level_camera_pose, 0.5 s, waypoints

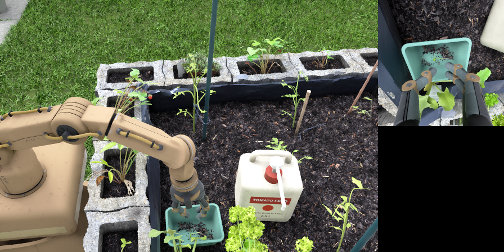R 7 740 425, 14 99 -5, 99 -14 8, 14, tips 0 -15 123, 10 14 123, -10 14 124. Camera 1225, 0 71 70, 100 0 0
R502685356514599495599486508014t500500500i500500500m500500500

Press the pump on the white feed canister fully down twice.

R506665358529595490588478542000t500511500i500491499m500490499
